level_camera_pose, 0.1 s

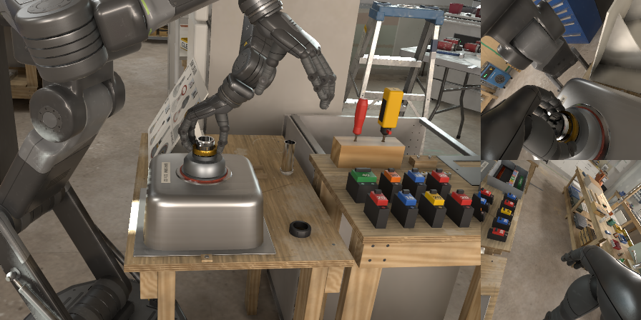R 106 232 813, 0 100 0, 95 0 -30, 96, tips 15 -12 123, 21 106 124, 4 106 125, -13 107 122, -28 104 102. L -49 430 1033, -1 100 -1, 94 1 -34, 50, tips 16 -13 124, 21 -77 125, 3 -79 126, -13 -73 122, -28 -75 109. Base. Camera 623, 3 41 91, 100 -7 0
R527558453500600500595500470096t500500500i500500500m500500500r500500500l500500500 L488608508499600499594501466050t500500500i500500500m500500500r500500500l500500500 B500500500

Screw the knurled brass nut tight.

L488608508499600500566501425035t500493500i500503500m500502500
